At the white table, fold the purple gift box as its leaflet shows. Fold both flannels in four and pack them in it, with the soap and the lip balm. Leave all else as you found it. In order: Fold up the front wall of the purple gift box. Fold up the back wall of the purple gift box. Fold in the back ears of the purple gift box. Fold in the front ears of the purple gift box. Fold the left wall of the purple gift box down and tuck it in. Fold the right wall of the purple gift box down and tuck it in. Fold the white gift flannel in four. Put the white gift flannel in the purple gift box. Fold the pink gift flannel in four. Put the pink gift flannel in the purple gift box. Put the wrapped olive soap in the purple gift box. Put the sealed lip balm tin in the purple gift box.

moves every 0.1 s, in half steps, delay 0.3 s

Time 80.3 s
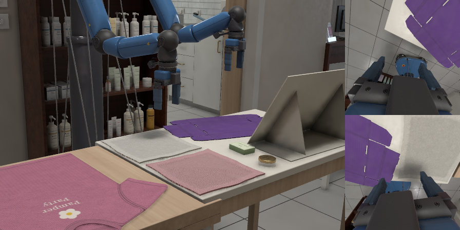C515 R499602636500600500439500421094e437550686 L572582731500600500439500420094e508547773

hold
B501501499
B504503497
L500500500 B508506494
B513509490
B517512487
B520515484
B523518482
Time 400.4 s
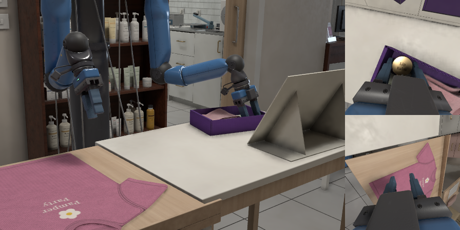C515 R447593568530586460552450431038e398582654 L584622664534593484424517438053e493582707

L500510500
L498508501
L498506501
hold
L500500500
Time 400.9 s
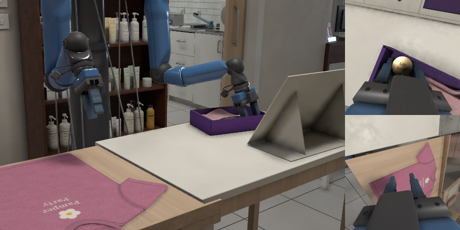C515 R447593568530586460552450431038e398582654 L584624664534593484424517438053e493582707

hold
hold
hold
hold
hold
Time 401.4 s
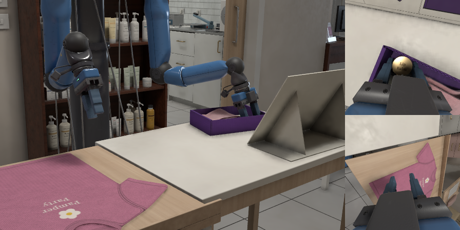C515 R447593568530586460552450431038e398582654 L584624664534593484424517437053e493582707

L498504501
L498506501500500500510
L498504501500500500506
hold
hold
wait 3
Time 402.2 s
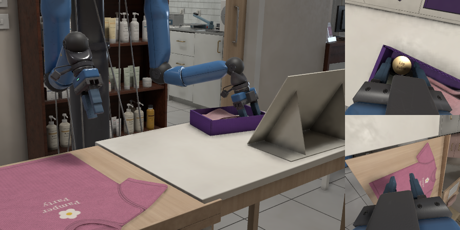C515 R447593568530586460552450431038e398582654 L584624664534592483424517437061e492582707

L501500502
L499496503
L499488503
L496482502
L496476502
L496472502
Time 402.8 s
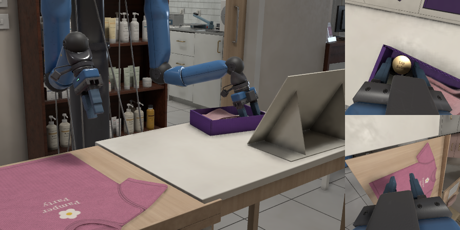C515 R447593568530586460552450431038e398582654 L584624664534593483424517437059e492583707

L496470502
L496466502
L495464503
L495466503
L493470503
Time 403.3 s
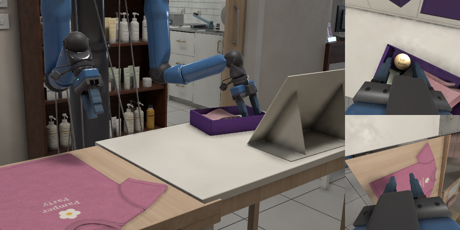C515 R447593568530586460552450431038e398582654 L583616664534593484424517437059e492582707

L493474503500500500504
L489478505
L486480507499502503508
L482482509497504504500
L479484512497506504504
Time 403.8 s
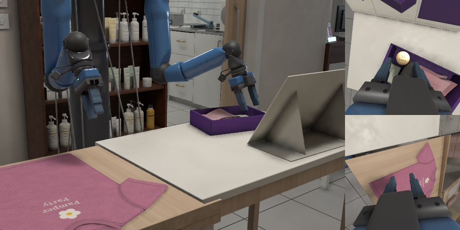C515 R447593568530586460552450431038e398582654 L581608665534593484424517437059e493582706

L474484515497508504500
L469484515495510504503
L467484515495512504500
L467486518495512504504
L467488518494512505500
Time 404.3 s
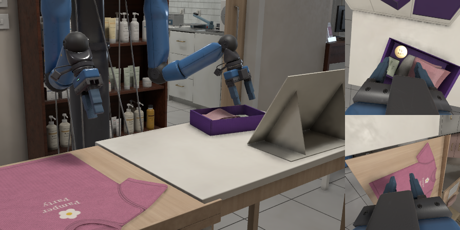C515 R447593568530586460552450431038e398582654 L575603668530593479420513441074e490583708

L467488515494512505504
L467488515494512505500
L470490516494510505504
L474492515495510504500
L475494512497510504504
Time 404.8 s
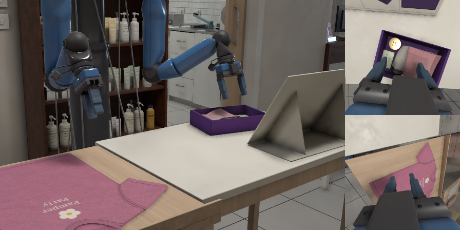C515 R447593568530586460552450431038e398582654 L565599673524593471413507451082e484582710

L480496509497506504500
L486498507497504504500
L493498503
hold
hold
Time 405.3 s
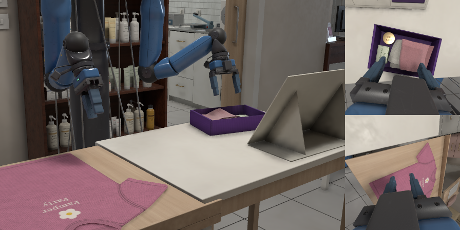C515 R447593568530586460552450431038e398582654 L559598676518592465410501457090e480582710

R500498500
R500492500e500492500 L500492500e500492500
R500478500e500478500 L498478501e500478500
R500464500e500466500 L500464500e500466500
R500454500e501460497 L500454500e504460498
R500448500e502460495 L500448500e508460498
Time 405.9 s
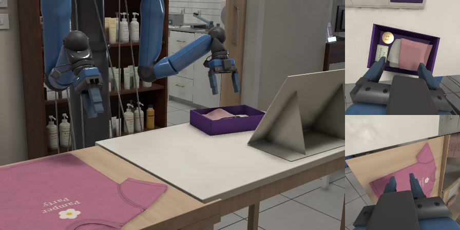C515 R447591568530587460552450431038e398581654 L558596676517592465409501458090e479582710

R500454500e501460497 L500454500e504460498
R500460500e500460500 L500462500e500460500
R500464500e499460503 L498464501e500460500
R500460500e500460500 L498460501e502460499
R500460500e500460500 L500460500e502460499
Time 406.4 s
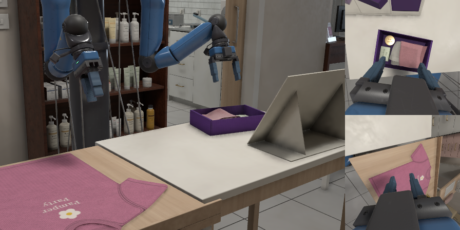C515 R447579568530586460552450431038e398571653 L558584676517592465409501458090e480571710

R500460500e500460500 L500460500e502460499
R500462500e499460503 L500462500e502460499
R500462500e499460503 L500462500e500460500
R498470501e496460506 L500470500e496460500
R498484501e495470509 L500484500e494472501
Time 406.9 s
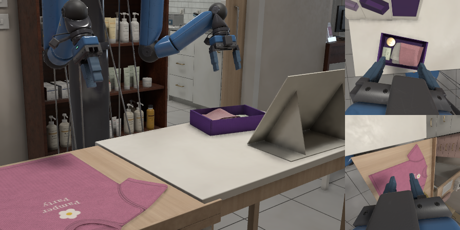C515 R447568568530586460552450431038e398560653 L558573676517592465409501458090e480560710

hold
hold
hold
R502498499
hold
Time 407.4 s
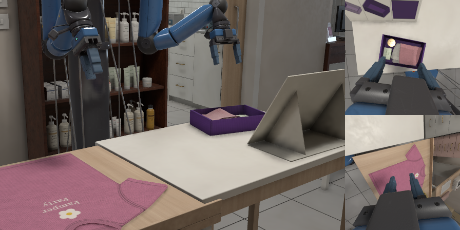C515 R447563568530586460552450431038e398551654 L558568676517592465409501458090e479552710

hold
hold
hold
hold
hold
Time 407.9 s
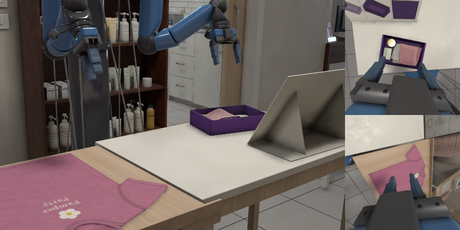C515 R447563568530586460552450431038e398552654 L558568676517592465409501458090e479552710

hold
hold
hold
hold
hold
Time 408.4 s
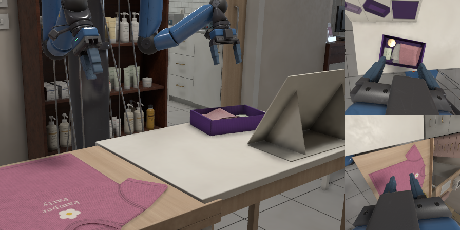C515 R447563568530586460552450431038e398552654 L558568676517592465409501458090e479552710

done
